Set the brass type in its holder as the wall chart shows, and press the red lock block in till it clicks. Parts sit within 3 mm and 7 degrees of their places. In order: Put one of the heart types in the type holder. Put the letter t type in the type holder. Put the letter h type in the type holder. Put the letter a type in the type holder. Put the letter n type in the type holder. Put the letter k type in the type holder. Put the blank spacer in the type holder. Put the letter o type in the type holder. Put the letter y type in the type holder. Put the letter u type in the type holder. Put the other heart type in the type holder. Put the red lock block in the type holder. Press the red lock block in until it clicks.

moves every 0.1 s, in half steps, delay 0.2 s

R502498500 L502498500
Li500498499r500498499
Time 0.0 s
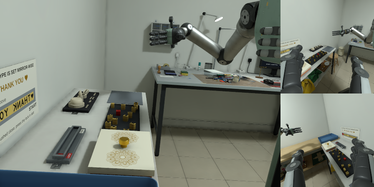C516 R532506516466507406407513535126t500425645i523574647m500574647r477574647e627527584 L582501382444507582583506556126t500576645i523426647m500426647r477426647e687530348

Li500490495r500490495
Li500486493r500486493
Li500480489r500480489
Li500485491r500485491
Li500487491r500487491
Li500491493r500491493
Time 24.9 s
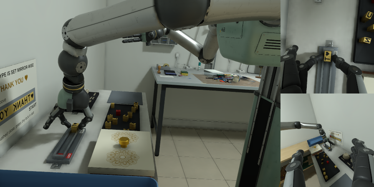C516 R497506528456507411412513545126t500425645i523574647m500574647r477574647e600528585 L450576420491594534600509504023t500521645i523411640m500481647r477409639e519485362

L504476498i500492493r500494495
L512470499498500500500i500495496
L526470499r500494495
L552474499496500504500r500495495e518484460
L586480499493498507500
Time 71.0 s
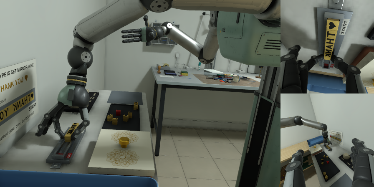C516 R497506528456507411412513545126t500425645i523574647m500574647r477574647e600528585 L450577404493594466600509504016t500517644i523422645m500484646r477423645e510475394

Lt500503501i500497499m500498500r500497499
Lt500503500r500497499
L502500500t500505500m500498500
L504494500t500506501
L504486500
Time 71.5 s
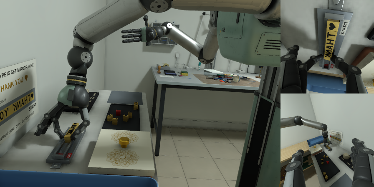C516 R497506528456507411412513545126t500425645i523574647m500574647r477574647e600528585 L450577404493594466600509504019t500519644i523419644m500482646r477419644e510475394

L502476498t500502500i500495497r500495497
L506470501502506498500t500499500i500489493r500488493
L511468511503514494500t500499500i500484489m500499500r500484490
L517474526505528489500i500487491r500486491e500470502
L529482543506546483500i500489492r500490492
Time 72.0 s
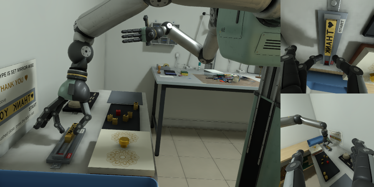C516 R497506528456507411412513545126t500425645i523574647m500574647r477574647e600528585 L451571406493594468600507499024t500522645i523409638m500481646r477409638e510471392

L536486559510562477500r500494495
L541496566511570475500i500496497r500496497
L541496570514572476500
L544498572514576478500r500499499
L541498568514576482500i500499499e502482516
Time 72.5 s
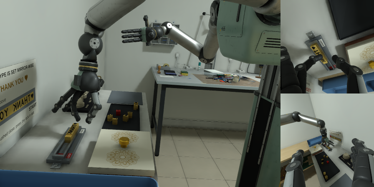C516 R497506528456507411412513545126t500425645i523574647m500574647r477574647e601527585 L460568423497598480582491444024t500522645i523398630m500480646r477397629e510464392

L541500568516576482500e502482518
L543498570516576484500e502486516
L541498570517576488500e502486516
L543500568517576490500
L541498568519576492500
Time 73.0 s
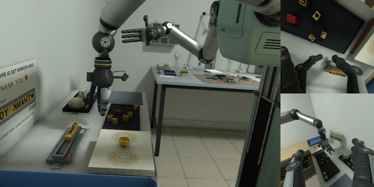C516 R497506528456507411412513545126t500425645i523574647m500574647r477574647e600528585 L471568443502600494521494402024t500522645i523399630m500480646r477398629e511459396

L541498570519576494500
L541500570520576498500
L541500570522576500500e502490522
L541498568522576502500
L541498568523576506500
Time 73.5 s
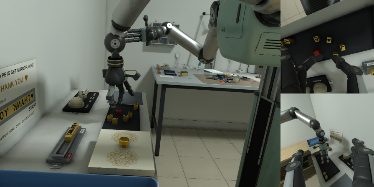C516 R497506528456507411412513545126t500425645i523574647m500574647r477574647e600528585 L482568464507599510450512414024t500522645i523399630m500480646r477398629e511457401

L541500570525574508500
L543502570525574508500
L541504568523574512500e503498534
L539506564524570514500e504500536
L536508559521562512500e501514526
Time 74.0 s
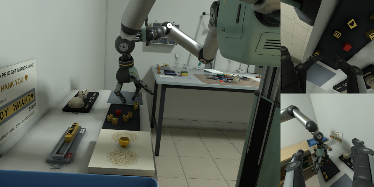C516 R497506528456507411412513545126t500425645i523574647m500574647r477574647e600528585 L493569484511596524406518472024t500522645i523399630m500480646r477398629e512456409

L526508542517544510500e497524510
L514508523511526507500e496524504
L507506507506512503500e498514504
L504504502
L502502500
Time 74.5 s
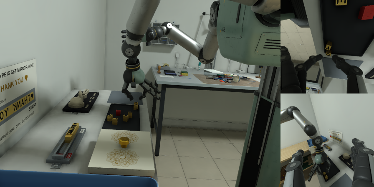C516 R497506528456507411412513545126t500425645i523574647m500574647r477574647e600528585 L499571494514594532401511511024t500522645i523399630m500480646r477398629e511459412

hold
L502500498
hold
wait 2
L500504504500496500500
L499512510500494500500
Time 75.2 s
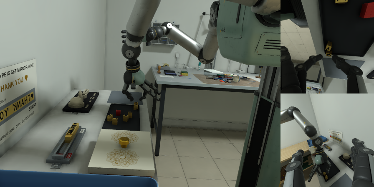C516 R497506528456507411412513545126t500425645i523574647m500574647r477574647e600528585 L499572494514594532401511511024t500522645i523399630m500480646r477398629e511460412

L499516510
L501518508500498500500e499524512
L503516508e499530508
L505512506t500499500e498526504
L502508500t500496500m500504500e498516500
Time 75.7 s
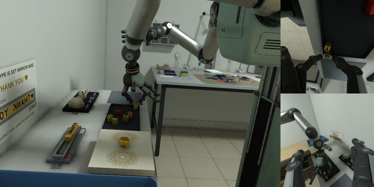C516 R497506528456507411412513545126t500425645i523574647m500574647r477574647e600528585 L498576497513594533401511507024t500522645i523399630m500480646r477398629e511465414

Le500508504
Lt500496500
Lt500496500m500504500
L502500500t500496500
Lt500501500m500500501
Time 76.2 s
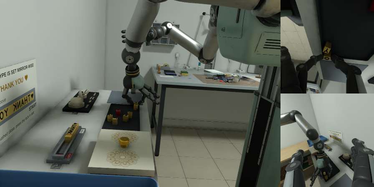C516 R497506528456507411412513545126t500425645i523574647m500574647r477574647e600527585 L498578498513594533401511507017t500518645i523399630m500483646r477398629e511467414

L504498498t500498499i500500499m500505498r500501502
L504490498t500495498i500503502m500510496r500504503
L502482498t500492497i500506505m500512495r500506505
L500470498i500506505r500506505
L502462496498498500500t500492497i500504503r500506505
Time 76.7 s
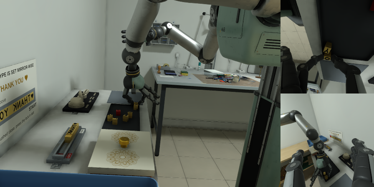C516 R497506528456507411412513545126t500425645i523574647m500574647r477574647e600527585 L498577498513594533401511507014t500517645i523403634m500485646r477400631e511466414

L497460488496492498500i500504502r500506505
L492460477494482497500i500503502m500511496r500507505
L481468456487462491500i500504502r500507504
L471478437481444488500i500506503r500507504
L464488423479434488500i500505503r500507504
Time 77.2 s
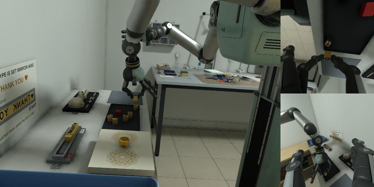C516 R497506529456507411412513545126t500425645i523574647m500574647r477574647e600527585 L497567494511595530401513496013t500517644i523410639m500486646r477409638e511460409

L463494417477428488500i500506503r500507504
L463498417477426490500i500505503r500507503e499498472
L463498417477426492500
L463498417479426494500i500503501r500504501
L463498417479424496500
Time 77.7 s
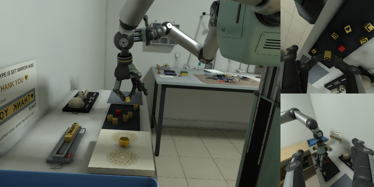C516 R497506528456507411412513545126t500425645i523574647m500574647r477574647e600528585 L486565472507598516427516434013t500517644i523419644m500486646r477420644e511459400

L463498415480424500500
L461498416480424502500i500501500
L463498417480424504500e500504484
L464498419483424508500e501504486
L461498418483424510500e501506486
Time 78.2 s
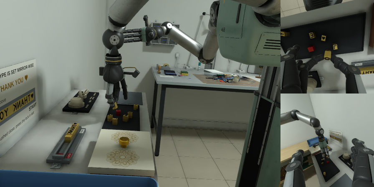C516 R497506528456507411412513545126t500425645i523574647m500574647r477574647e600527585 L476565449503600501491502400013t500517644i523422645m500486646r477423645e510461392

L461498416483424512500
L463498415485424514500
L465498417486424516500e501496494
L463498415486424518500e502494496
L462498419486426522500e500508496
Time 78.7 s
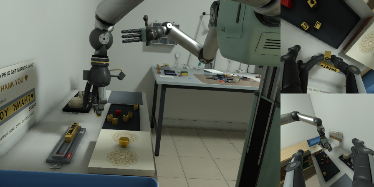C516 R497506528456507411412513545126t500425645i523574647m500574647r477574647e600527585 L465566426498599486561490421013t500517644i523422645m500486646r477423645e511462386

L461504418486426524500e499522492
L464506419489428525500e499522492
L468506427491436525500e499520494
L474508438492446523500e500518496
L484508459495466515500
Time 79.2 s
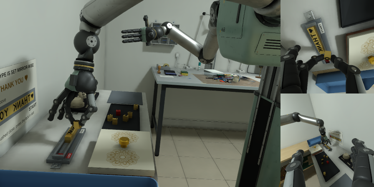C516 R497506528456507411412513545126t500425645i523574647m500574647r477574647e600527585 L455566405494596472597499475013t500517644i523422645m500486646r477423645e511465384

L492506479497484508500
L499506492498494504500
L502504498
L502502498
hold
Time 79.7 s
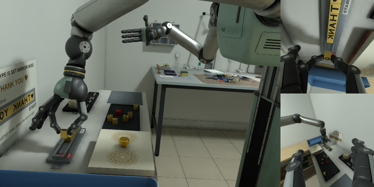C516 R497506528456507411412513545126t500425645i523574647m500574647r477574647e600527585 L451569395491594466599511503013t500517644i523422645m500486646r477423645e511469383

hold
hold
hold
L504504500500502498500
L504510502500504496500
L504516502
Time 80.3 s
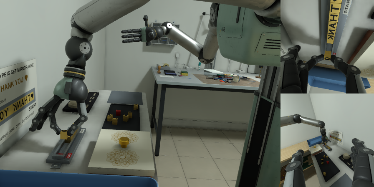C516 R497506528456507411412513545126t500425645i523574647m500574647r477574647e600527585 L451570395491594466599510503013t500517644i523422645m500486646r477423645e511469384

L504518502500502498500
L504516500
L502514498
L502512498
L502510500
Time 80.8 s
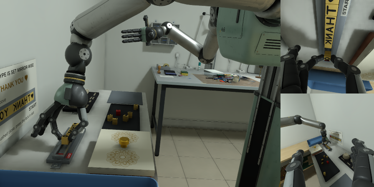C516 R497506528456507411412513545126t500425645i523574647m500574647r477574647e600527585 L451574396493594466600508501013t500517644i523422645m500486646r477423645e510473386

L502508498
L504506498
hold
L502500500
hold
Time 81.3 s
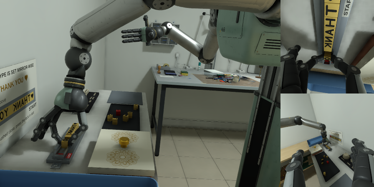C516 R497506528456507411412513545126t500425645i523574647m500574647r477574647e600527585 L451577396493594466600508501013t500516644i523422645m500486646r477423645e510474386

hold
Lt500494498m500508497
Lt500498499m500503499
Lt500501500m500499500
hold
Lt500501500m500499500
Lt500501500m500499500
Lt500502500i500495498m500498500r500495498
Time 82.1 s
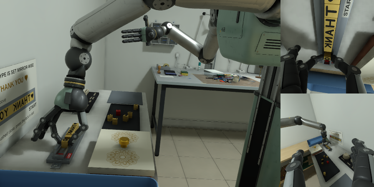C516 R497506528456507411412513545126t500425645i523574647m500574647r477574647e600527585 L451577396493594466600508501016t500518644i523422645m500484646r477423645e510474386

L504494498t500503500m500497500
L504488498t500504500m500498500
L502478498t500502500i500493496r500493496
L504472500i500487492m500499500r500488493
L509470507500506500500i500487491m500499501r500487492
L516472520502514498500t500501501i500488491m500499501r500490493
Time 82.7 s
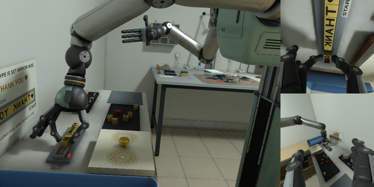C516 R497506528456507411412513545126t500425645i523574647m500574647r477574647e600527585 L451574396493594466600508501022t500521644i523415641m500481646r477416641e511472385

L529478545505526493500i500491493r500492494
L541482568509540491500m500499500r500494496e502474498
L550490579509548491500i500496497e502476500
L555496587509552491500r500496497e502484500
L555500589509554493500e500490504
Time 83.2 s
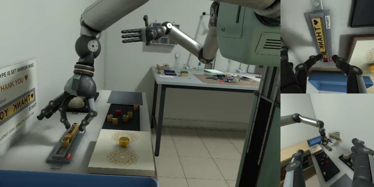C516 R497506528456507411412513545126t500425645i523574647m500574647r477574647e600528585 L458568408489595472597504476025t500522645i523399630m500480647r477400632e511465383

L553500589510554495500e499492510
L553498589510554495500e498490518
L555498589508556497500
L556500591508556499500
L555500589506554501500
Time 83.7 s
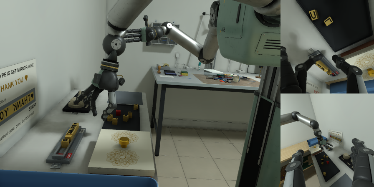C516 R497506528456507411412513545126t500425645i523574647m500574647r477574647e600527585 L472568434483598487572503431025t500522645i523397629m500479647r477398629e511462386

L555498589506554503500e496496541
L553498589506554503500e498490540
L553500589505554506500
L553502587505554508500
L555502589503554510500
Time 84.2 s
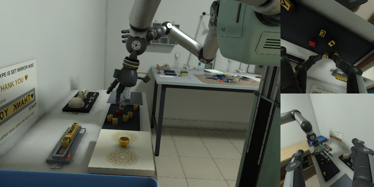C516 R497506528456507411412513545126t500425645i523574647m500574647r477574647e600527585 L485568458478598501532508406025t500522645i523397629m500479647r477398629e510460394

L553504587503552512500e502504562
L548508577503548512500e504504558
L539510564503540510500e505506548
L526510542501526508500
L514508519500512504500
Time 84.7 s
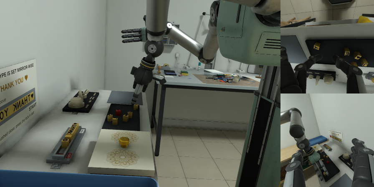C516 R497506528456507411412513545126t500425645i523574647m500574647r477574647e600527585 L499569483473595515482511402025t500522645i523397629m500479647r477398629e511461410

L505506506502504502500
L502504500
hold
L502500498500500500500
hold
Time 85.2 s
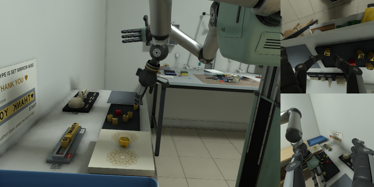C516 R497506528456507411412513545126t500425645i523574647m500574647r477574647e600527585 L502572489472594520470510405025t500522645i523397629m500479647r477398629e511463414

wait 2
L498506502500502500500
L494512505500504500500
L494516505
L492520503
L494518503
